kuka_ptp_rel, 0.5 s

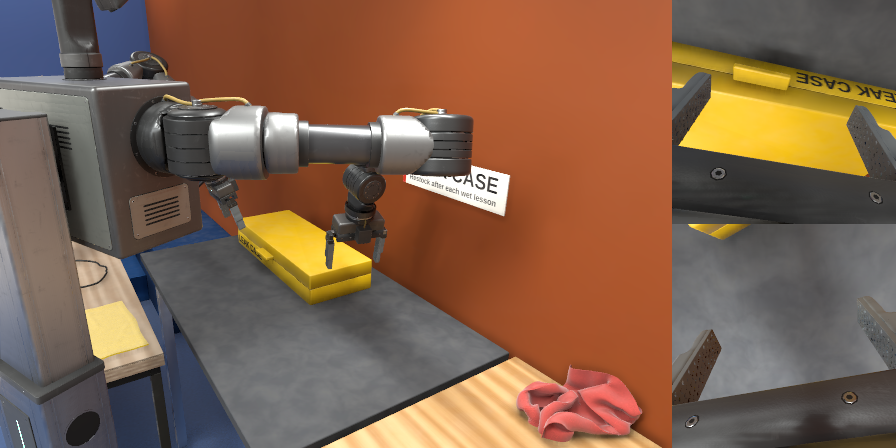R joints 90 58 -102 122 -66 -8 99, 453 -314 966, 15 19 -97, 79 -61 0, 110. L joints 104 18 -122 120 -54 -19 -18, 488 111 975, 29 -14 -95, 43 90 0, 110. Torso joints 809. Base. Camera -433 -840 1427, 79 51 -34, 55 -84 1

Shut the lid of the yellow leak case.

R: PTP_REL {A1 0.01, A2 -0.02, A3 0.00, A4 0.05, A5 -0.02, A6 -0.02, A7 0.07}
L: PTP_REL {A1 1.92, A2 1.68, A3 0.51, A4 3.35, A5 -1.06, A6 0.41, A7 1.56}
